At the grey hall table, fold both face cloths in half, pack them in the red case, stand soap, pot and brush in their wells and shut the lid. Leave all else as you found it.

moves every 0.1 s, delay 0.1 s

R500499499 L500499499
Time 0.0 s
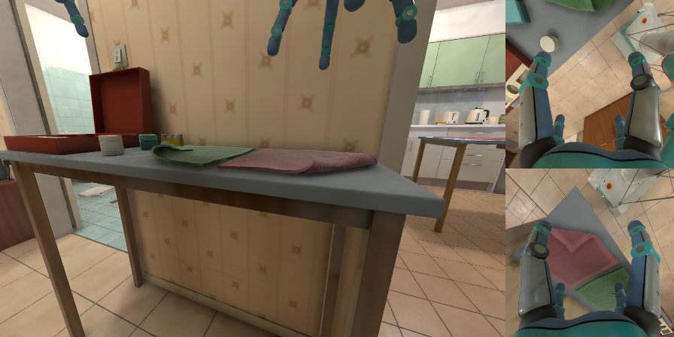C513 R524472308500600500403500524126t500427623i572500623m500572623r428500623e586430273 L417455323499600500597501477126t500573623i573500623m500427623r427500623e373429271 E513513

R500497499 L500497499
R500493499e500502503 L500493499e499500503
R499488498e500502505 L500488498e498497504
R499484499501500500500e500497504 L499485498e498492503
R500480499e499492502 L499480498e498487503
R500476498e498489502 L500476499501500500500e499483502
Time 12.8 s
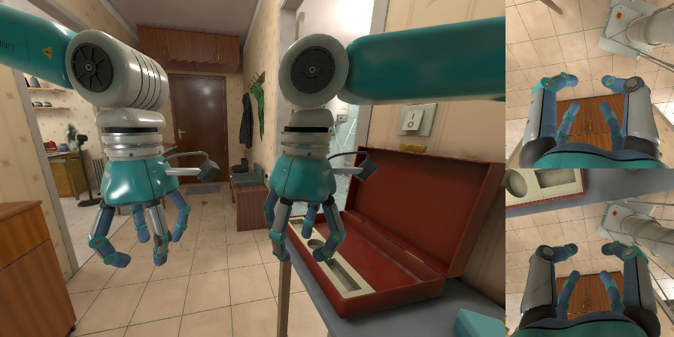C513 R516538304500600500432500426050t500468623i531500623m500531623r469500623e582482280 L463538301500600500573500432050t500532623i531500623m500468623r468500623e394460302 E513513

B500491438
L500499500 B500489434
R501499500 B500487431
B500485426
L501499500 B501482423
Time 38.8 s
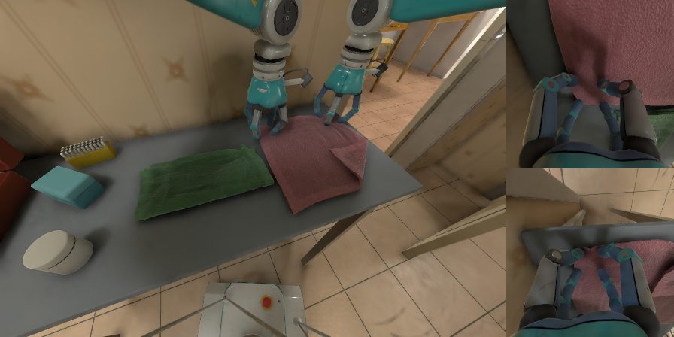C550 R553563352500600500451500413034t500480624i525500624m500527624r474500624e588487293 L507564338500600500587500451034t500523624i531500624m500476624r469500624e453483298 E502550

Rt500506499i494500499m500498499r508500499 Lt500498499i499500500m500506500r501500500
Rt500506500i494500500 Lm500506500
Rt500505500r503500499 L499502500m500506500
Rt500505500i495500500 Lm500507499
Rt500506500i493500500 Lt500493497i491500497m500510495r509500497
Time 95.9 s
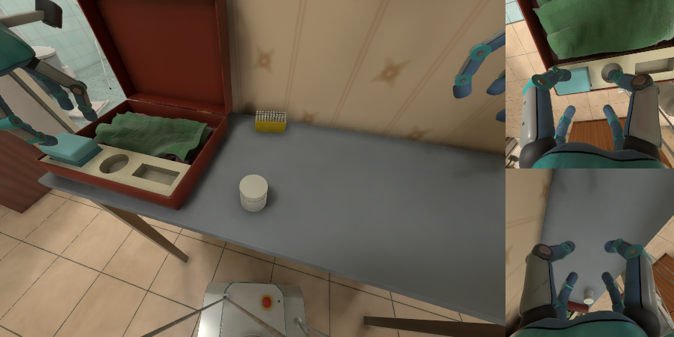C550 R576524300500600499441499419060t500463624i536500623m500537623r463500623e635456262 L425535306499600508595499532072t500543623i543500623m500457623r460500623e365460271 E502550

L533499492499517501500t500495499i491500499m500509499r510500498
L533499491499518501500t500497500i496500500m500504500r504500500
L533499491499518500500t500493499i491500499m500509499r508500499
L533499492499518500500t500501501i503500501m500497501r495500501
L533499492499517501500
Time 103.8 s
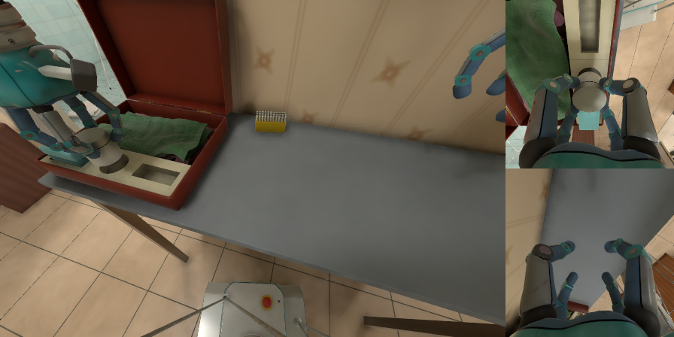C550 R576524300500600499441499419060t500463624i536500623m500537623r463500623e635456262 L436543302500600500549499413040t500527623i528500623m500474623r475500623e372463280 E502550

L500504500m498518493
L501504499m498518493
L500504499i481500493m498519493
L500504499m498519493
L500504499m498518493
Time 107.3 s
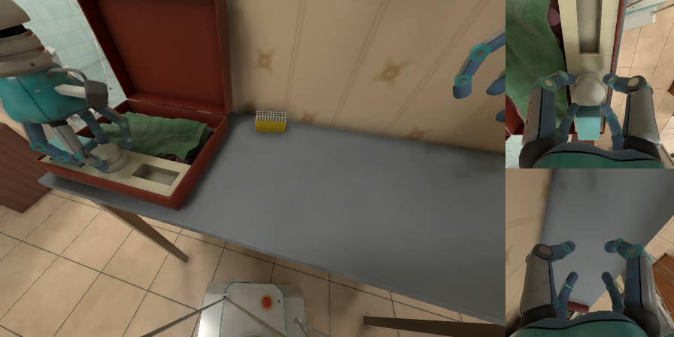C550 R576524300500600499441499419060t500463624i536500623m500537623r463500623e635456262 L436546302501600499549498413057t500535623i536500624m500465623r465500623e373466280 E502550

L520467507t500498500i498500500m500501500r501500500
L535480512501498499500t500498500r502500500
L546492516502497499500
L549497518502497500500
L549498518502497500500e545506529
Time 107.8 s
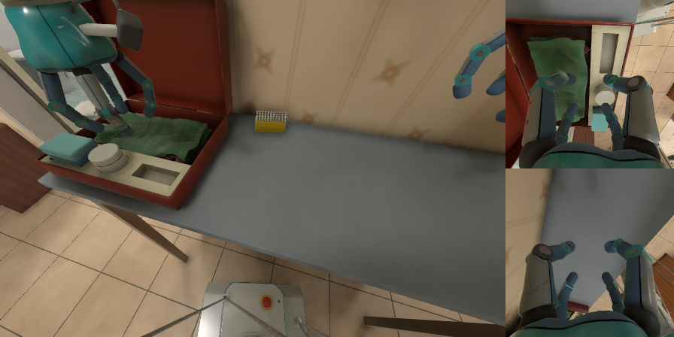C550 R576524300500600499441499419060t500463624i536500623m500537623r463500623e635456262 L452535308502600501552500414056t500534623i534500624m500465623r465500623e381462288 E502550

L549498517503497499500e543504524
L549499517503497499500
L548499518503497499500
L548499519503497499500
L547498521503497499500
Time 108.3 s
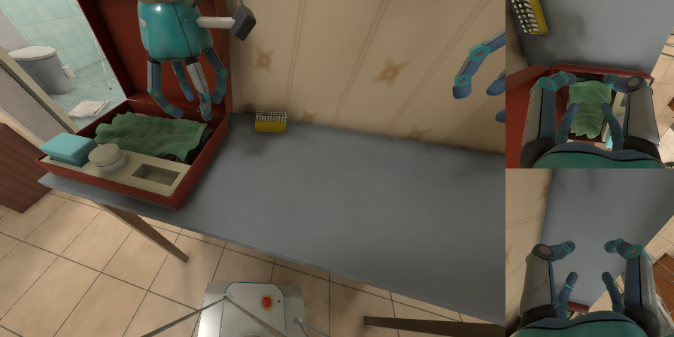C550 R576524300500600499441499419060t500463624i536500623m500537623r463500623e635456262 L478535319503600506557503418056t500534623i534500624m500465623r466500623e406466301 E502550

L546498523504496499500
L544498526504496498500
L540501527504495498500
L536505527505495499500
L528512523504496499500
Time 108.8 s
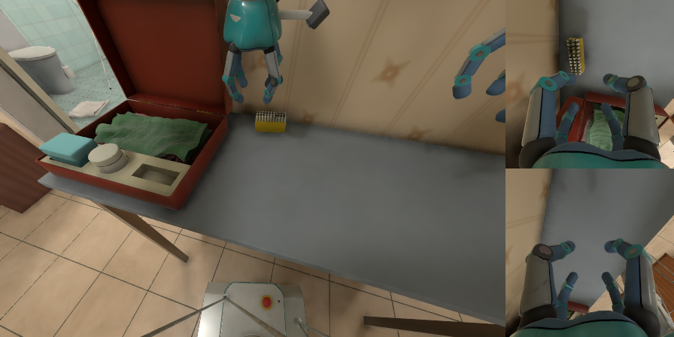C550 R576524300500600499441499419060t500463624i536500623m500537623r463500623e635456262 L502536333504599512563507423056t500534623i534500624m500465623r466500623e430468304 E502550

L518520516503498499500
L509524510
L504523505501499500500
L501516502
L500507500
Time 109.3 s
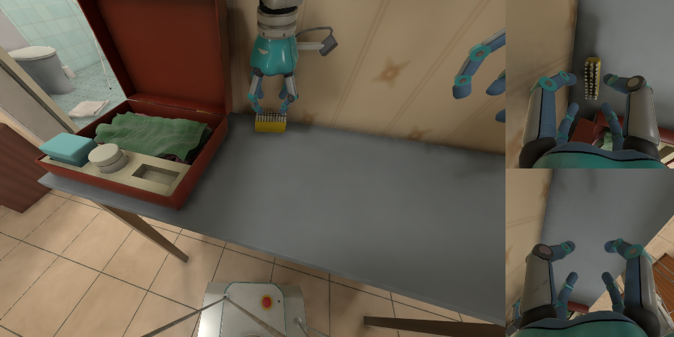C550 R576524300500600499441499419060t500463624i536500623m500537623r463500623e635456262 L510547340504599515566509425056t500534623i534500624m500465623r466500623e444475302 E502550

hold
hold
hold
L500509500
L501520501500501500500
L502524501
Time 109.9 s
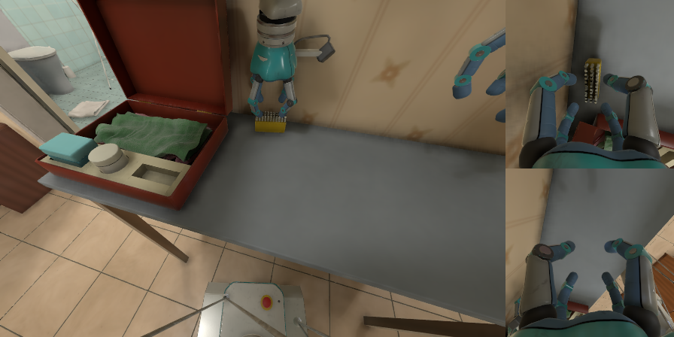C550 R576524300500600499441499419060t500463624i536500623m500537623r463500623e635456262 L510550340504599515566509425056t500534623i534500624m500465623r466500623e445477301 E502550

L502520501
L500511500
L500503499
hold
Lt500496500i495500500m500505500r505500500
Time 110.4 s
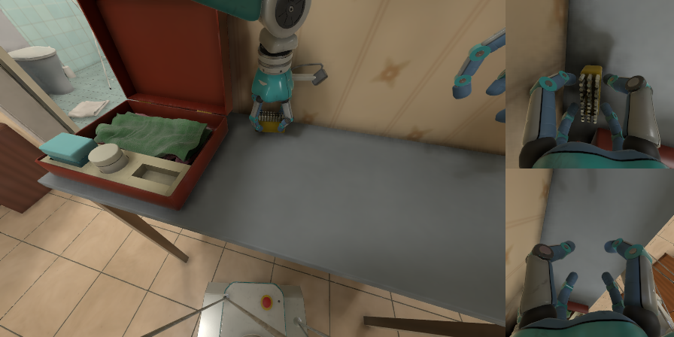C550 R576524300500600499441499419060t500463624i536500623m500537623r463500623e635456262 L510559341504599515565509425056t500534623i534500624m500465623r466500623e448483299 E502550

Lt500495500i494500500m500506500r506500500
Lt500495500i494500500r506500500
Lt500495500i494500500m500506500r506500500
Lt500495500i494500500m500506500r506500500
Lt500495500i494500500m500506500r506500500
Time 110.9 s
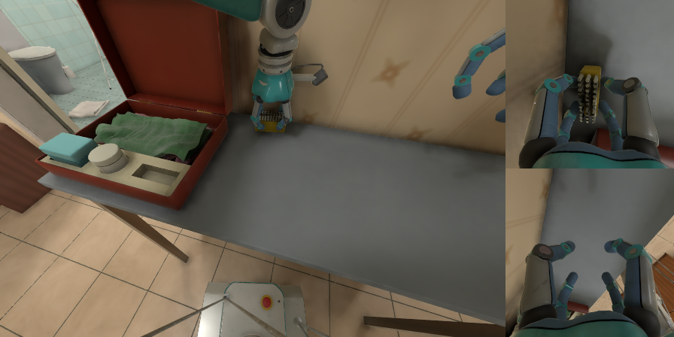C550 R576524300500600499441499419060t500463624i536500623m500537623r463500623e635456262 L510559341504599515565509425042t500528623i527500624m500472624r473500624e448483299 E502550

Lt500498499i496500498m500504498r504500498
Lt500494498i489500496m500510496r510500496
Lt500490496i484500493m500516493r516500493
Lt500488495i483500492m500516493r517500492
Li484500493m500515494r517500493
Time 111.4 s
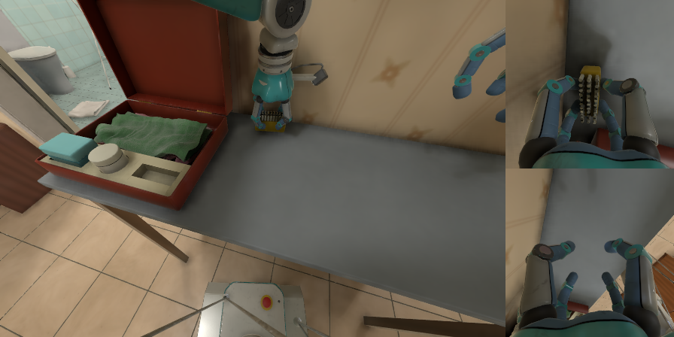C550 R576524300500600499441499419060t500463624i536500623m500537623r463500623e635456262 L510559341504599515565509425037t500526623i524500623m500476622r475500623e448483299 E502550

Li485500494
Lt500490496
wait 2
L499485498
L499470496
L498457494
L496452489500501500500
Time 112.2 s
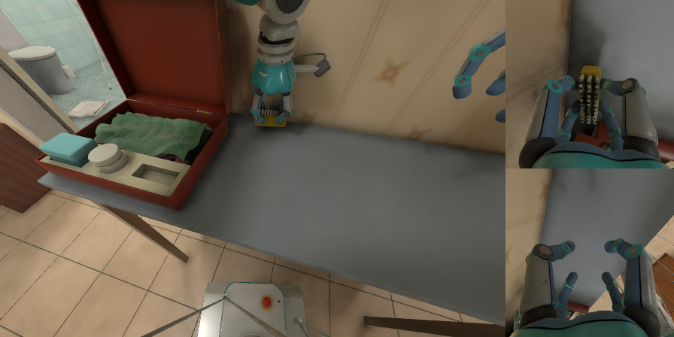C550 R576524300500600499441499419060t500463624i536500623m500537623r463500623e635456262 L510553340504599515565509425037t500525623i524500623m500476622r475500623e446479301 E502550

L489457478500502500500
L482470465499503500500
L477484457499503500500
L474493453500504500500
L470499454500505500500
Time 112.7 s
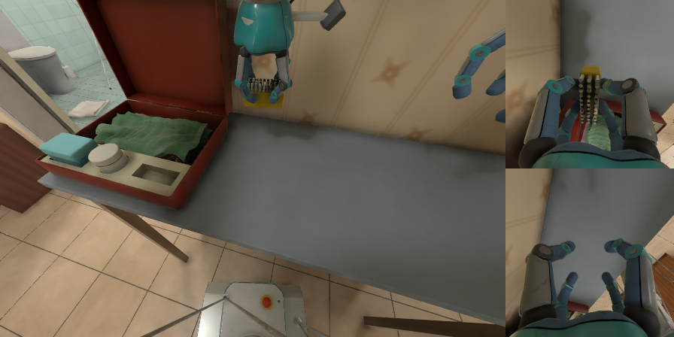C550 R576524300500600499441499419060t500463624i536500623m500537623r463500623e635456262 L504535329505599515563509423037t500525623i524500623m500476622r475500623e431467304 E502550

L466500457499505500500
L461500462499504501500
L457499468500504501500
L452499475500505500500
L450499480499505500500
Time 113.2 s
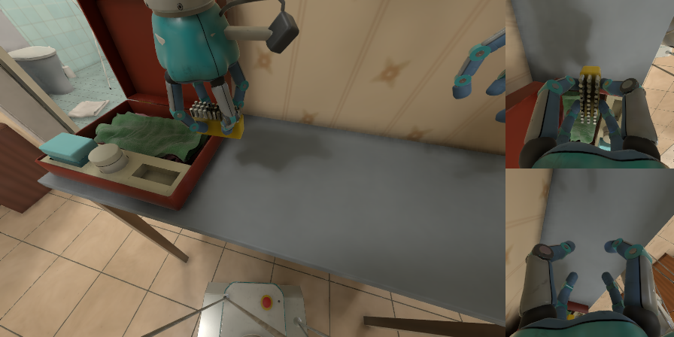C550 R576524300500600499441499419060t500463624i536500623m500537623r463500623e635456262 L486535306506599515556509418036t500525623i524500623m500476622r475500623e410465302 E502550

L450500484499504500500t500489496i485501494m499514495r517501493
L455503486500504500500i485501494m499514495r517501493
L467510490500503501500i485501494m499514495r517501493
L480518494i485501494m499514494r517501493
L491521497i485501494m499514494r516501493
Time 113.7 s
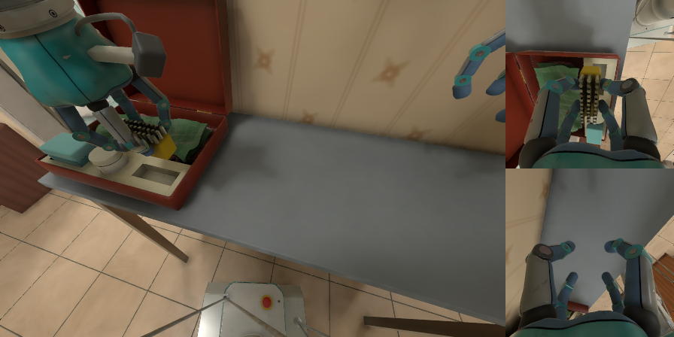C550 R576524300500600499441499419060t500463624i536500623m500537623r463500623e635456262 L460537297508599514549509413037t500525623i524500623m500476622r475500623e387463292 E502550

L497520499i486501494m499514494r516501493
L499512499500501500500i486501494m499514495r517501493
Li486502494m498514495r517501493
Li485502494m498514495r516502493
Li485502494m498514494r516502493
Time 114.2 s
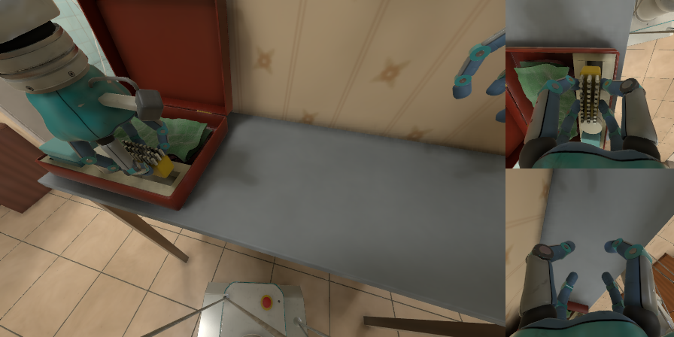C550 R576524300500600499441499419060t500463624i536500623m500537623r463500623e635456262 L457545296507599514548508413037t500525623i524500623m500476622r475500623e385469290 E502550

Li485502494m498514494r516502493
Lt500489495i486502494m498514494r516502493
Li486502494m498514495r517502493
L501500500499499500500i486502494m498514495r516502493
L502502500498499501500i485502494m498514495r516502493
L502503500498499501500i485502494m498514495r517502493
L501503500498500501500i485502494m498514495r517502493
L500504499499500501500i486502494m498514495r517502493
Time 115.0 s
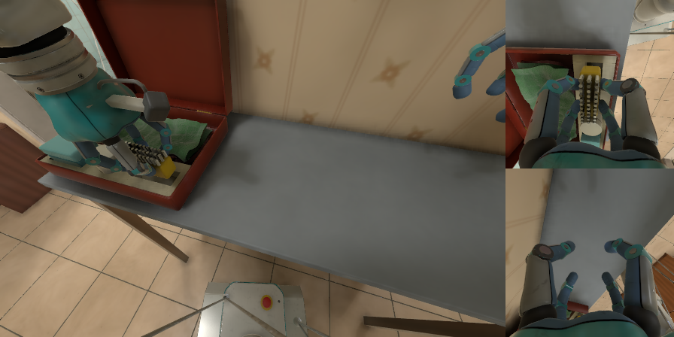C550 R576524300500600499441499419060t500463624i536500623m500537623r463500623e635456262 L457546296506599512549507413036t500525622i524500623m500476623r475500623e386469291 E502550

L500504499i486502494m498514494r517502493
L500504499i486502494m498514494r517502493
L500504499i486502494m498514494r517502493
L500504500i486502494m498514495r517502493
L500504500i486502494m498514495r517502493
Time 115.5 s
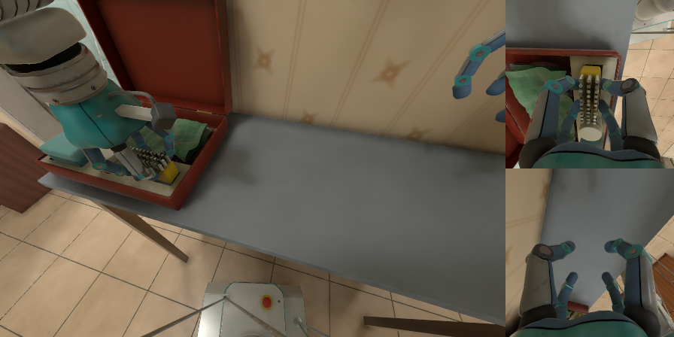C550 R576524300500600499441499419060t500463624i536500623m500537623r463500623e635456262 L457549296505599511549507413036t500525622i524500623m500476622r475500623e387471291 E502550

L500505500i486502495m498514495r516502493
L500507500i486502495m498514495r516502493
L500504501i486502495m498514495r516502493
L500502500i486502495m498514495r516502494
L500501500i486502494m498514495r517502493
